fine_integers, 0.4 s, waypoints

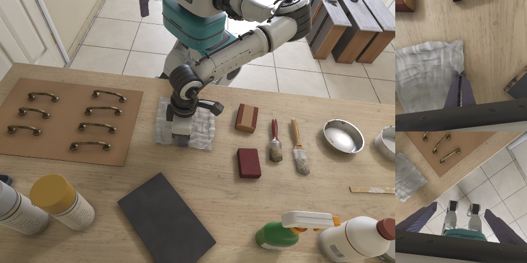R 365 69 250, 0 0 -100, 0 -100 0, 128. L 465 452 13, 0 0 -100, 71 71 0, 5. Camera 728 748 666, -41 -37 -83, -75 65 8
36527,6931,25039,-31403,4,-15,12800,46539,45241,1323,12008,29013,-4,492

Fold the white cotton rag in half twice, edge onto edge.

36592,6984,25011,-31410,5,-2,12800,46521,45350,916,11991,29029,32,485
